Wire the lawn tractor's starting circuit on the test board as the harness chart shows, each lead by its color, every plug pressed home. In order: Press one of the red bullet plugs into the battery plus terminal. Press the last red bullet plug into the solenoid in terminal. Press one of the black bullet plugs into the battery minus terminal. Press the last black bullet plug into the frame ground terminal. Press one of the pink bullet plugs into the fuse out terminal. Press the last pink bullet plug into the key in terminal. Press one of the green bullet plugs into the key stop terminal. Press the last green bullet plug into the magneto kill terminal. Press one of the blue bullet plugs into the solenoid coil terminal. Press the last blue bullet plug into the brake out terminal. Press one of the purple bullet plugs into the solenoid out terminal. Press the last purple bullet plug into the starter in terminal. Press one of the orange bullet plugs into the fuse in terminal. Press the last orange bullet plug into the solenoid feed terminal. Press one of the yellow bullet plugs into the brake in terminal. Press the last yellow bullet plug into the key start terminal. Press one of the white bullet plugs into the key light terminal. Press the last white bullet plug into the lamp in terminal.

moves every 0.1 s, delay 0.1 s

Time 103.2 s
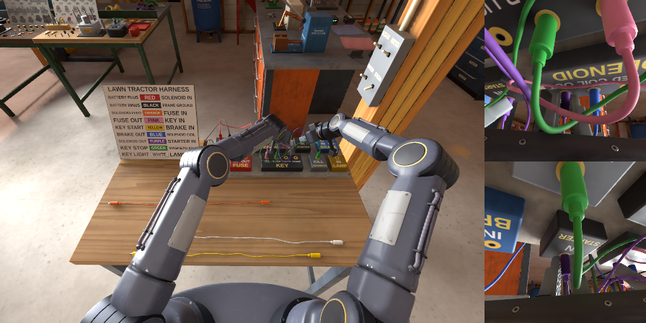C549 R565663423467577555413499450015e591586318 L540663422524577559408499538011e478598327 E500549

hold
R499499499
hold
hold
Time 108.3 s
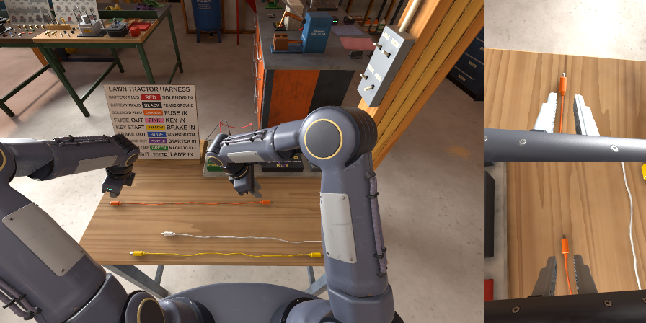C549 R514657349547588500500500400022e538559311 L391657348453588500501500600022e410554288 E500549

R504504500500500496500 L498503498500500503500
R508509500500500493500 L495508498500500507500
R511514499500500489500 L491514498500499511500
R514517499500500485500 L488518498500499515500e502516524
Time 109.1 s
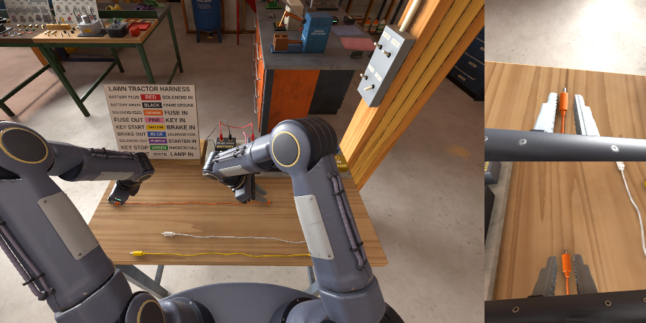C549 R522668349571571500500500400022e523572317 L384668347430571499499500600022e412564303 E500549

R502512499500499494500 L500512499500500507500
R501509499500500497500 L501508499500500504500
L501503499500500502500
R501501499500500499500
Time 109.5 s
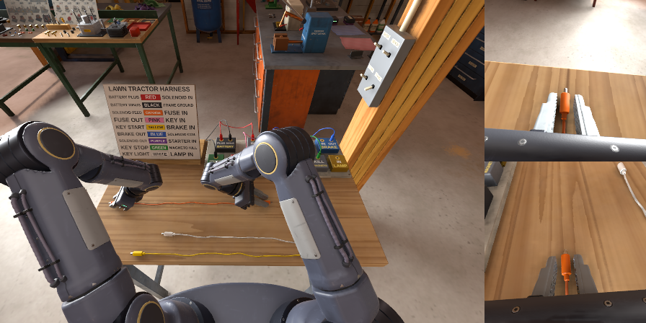C549 R522673349576564500500500400022e519577318 L383673347424565499499500600022e414569308 E500549

L501499499
hold
R501499499500500501478 L501499499500500500478
hold
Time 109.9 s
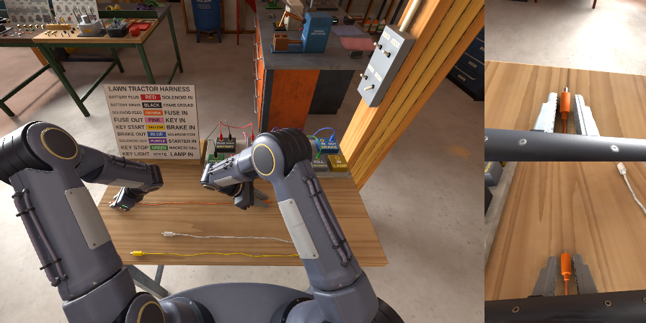C549 R522673349577564500500500400022e519577318 L383673347423564499499500600022e414569309 E500549

R501500498500500500500
R501500499
hold
hold
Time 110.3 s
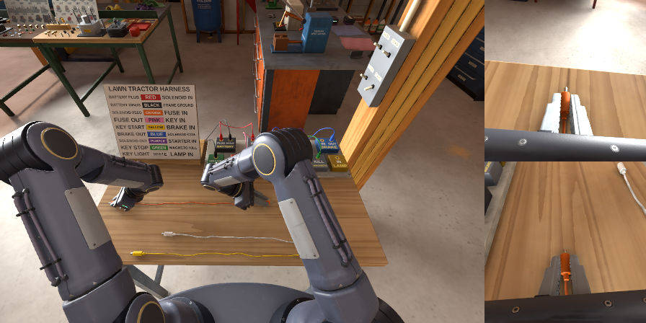C549 R522673349577564500500500400011e519577318 L383673347423564499499500600012e414569309 E500549

hold
hold
R501493499502501502500 L501493500501499498500
R501486499504503503500 L502486500503498496500
R501478502506506506500 L508477501505496493500
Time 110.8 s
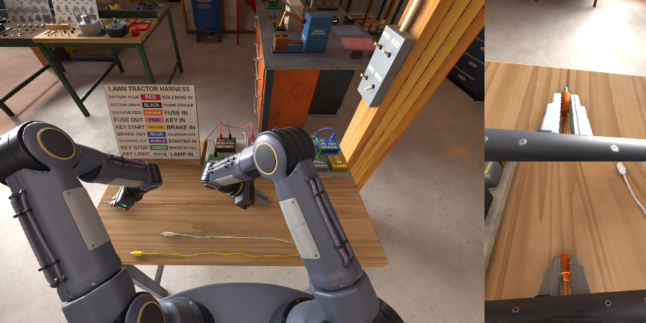C549 R523671349575566500498502400011e521574317 L383671347425566499497498600011e413566306 E500549

R501473506508508508500 L516472503505494491500
R501472510509510510500e522480494 L524471506506494489500
R501473514510511510500e523482494 L531473509507493488500
R501473517511511510500 L535473511507493487500
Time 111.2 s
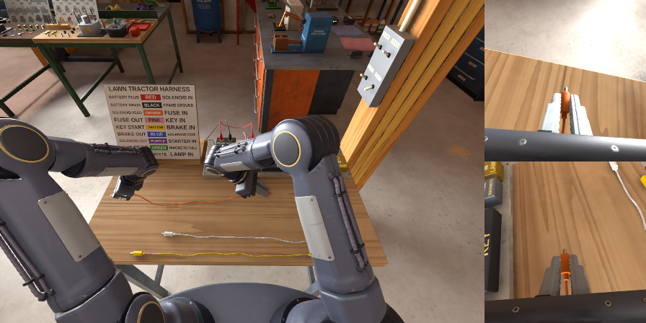C549 R522659354565576499483514403011e530565314 L393659350437577500487490599011e414558297 E500549

R500475517511510510500 L536474511507493488500
R500474518512511511500 L537473511507493487500
R501475517511511511500 L536474510507493487500
R501474517511510510500 L536474511507493488500
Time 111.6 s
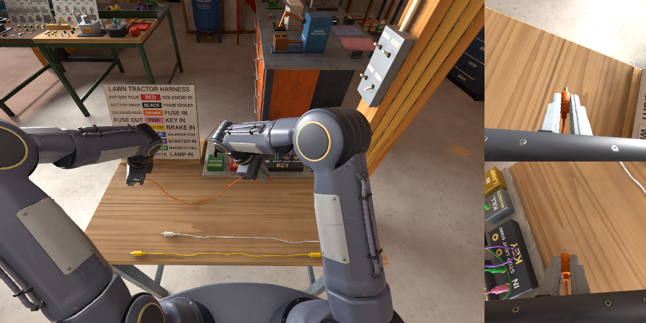C549 R522648362553585503464525410011e537559310 L408648355453588503474483595011e416552291 E500549

R501473517511510510500 L536474511507493488500
R500474517511510511500 L536474511507493488500
R500474518511510511500 L536474512507492487500
R500477519511511511500 L537477512507493487500
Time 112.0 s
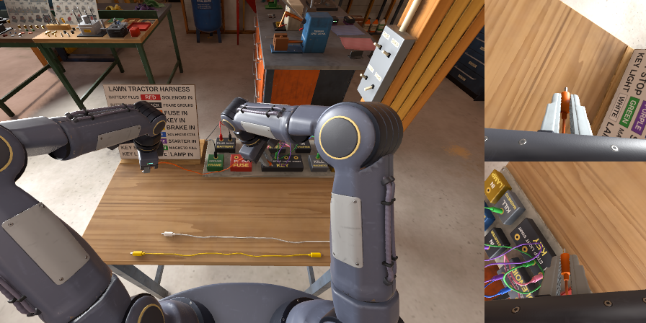C549 R522637370539591510446532422011e543554306 L424637361469595508460479589011e417550288 E500549

R501481521510511510500 L538480513507493488500e500500501
R501488525511510510500 L539487516507493488500
R500494528511510511500 L540494518507493487500
R500498529511510511500 L541499519508493487500
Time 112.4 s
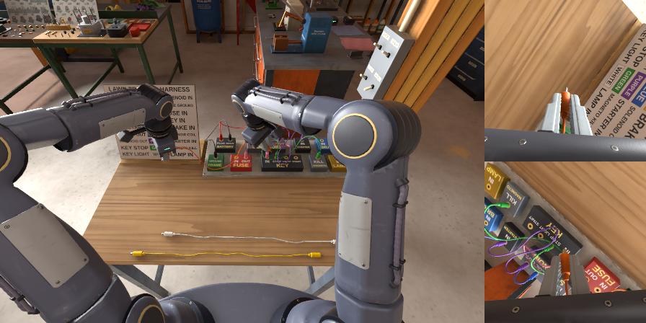C549 R522631381527594520429533438011e547553306 L441631368486598516447479582011e418550290 E500549

R500500530511511510500 L541500519508493487500
R500500530511511510500 L541500520508493487500
R500500531512510511500 L542500520507493487500
R500500531512510511500 L542500520507493488500
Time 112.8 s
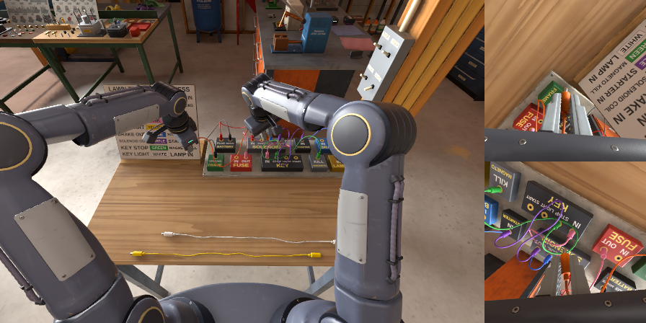C549 R521632395516594532415529455011e548556309 L458632377502596526435482573011e421552295 E500549

R500500530511510511500 L541499520508493488500
R500500530511510511500 L540499520508493487500
R500499531511511510500 L541499519508493487500
R500499531511511510500 L541500520508493487500
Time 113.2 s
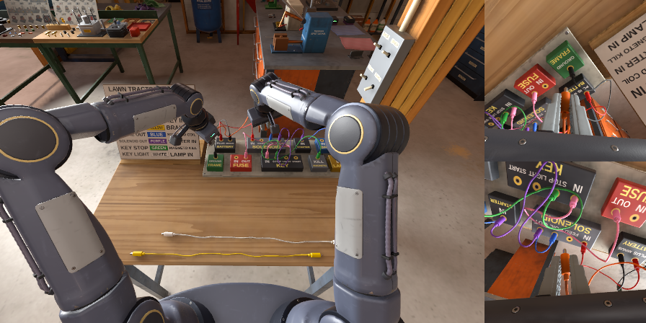C549 R521632408507589544406521474011e548560313 L476632387516591538424487564011e426555301 E500549

R500500530512510511500 L540501520507493487500
R500508525511510511500 L533507517507493488500
R501517519511510510500 L526516513508494489500
R501529512510509508500 L516529507507495490500
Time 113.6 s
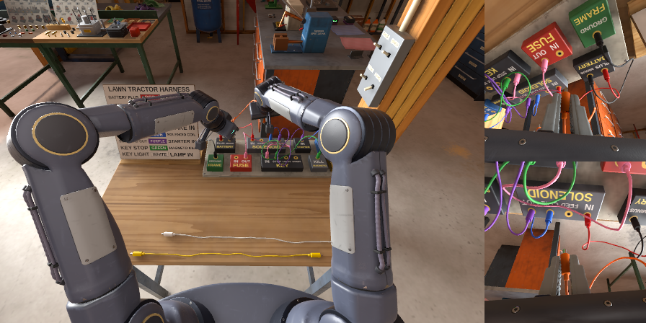C549 R521636420502582557401508492011e547564316 L491636395527583550416495554011e431558307 E500549

R500538506508507507500 L507539503505495491500e506511513
R499542502505504505500 L502543501503497494500
R499538500502502502500 L500539500502499497500
R500529499501501501500 L500529499
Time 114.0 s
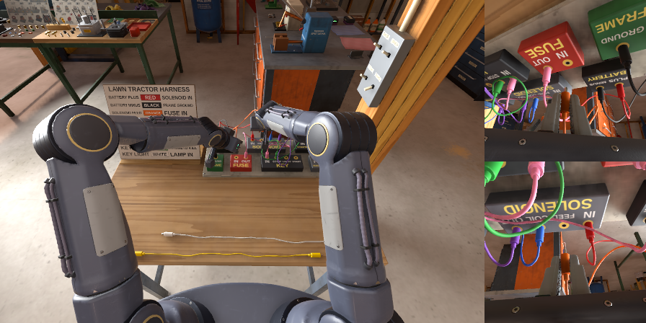C549 R521653422500577563400501500011e542569320 L493653396532577555414500550011e435562312 E500549

R500518499 L500517499
R501508498 L500508499
hold
hold
